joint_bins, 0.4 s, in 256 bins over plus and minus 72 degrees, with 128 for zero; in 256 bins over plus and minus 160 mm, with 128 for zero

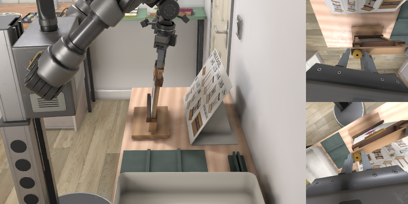R joints 137 6 -115 97 -63 52 -159, 449 -51 314, -14 1 -99, 31 95 -4, 25. L joints 136 12 -116 99 -69 50 155, 462 112 313, -14 0 -99, -32 -95 4, 41. Torso joints 655. Base. Camera 349 -1348 840, 4 88 -47, 100 -7 -3

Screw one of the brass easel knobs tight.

124 129 135 125 118 126 177 51 132 127 121 129 137 131 78 53 129 128 128 128
